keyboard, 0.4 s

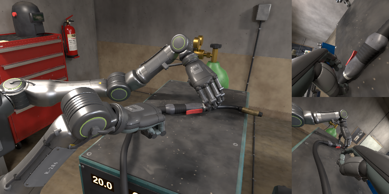R 9 342 489, 26 93 27, 64 -38 67, 0, tips 39 93 112, 35 131 145, 6 48 76, -12 45 69, -26 45 65. L 238 346 738, 45 89 6, -12 0 99, 52, tips 18 -21 148, 25 -90 149, 5 -91 150, -15 -91 145, -33 -94 130. Camera 385, 0 40 92, 100 -1 0

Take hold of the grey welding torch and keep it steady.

L> d1 f10 x1
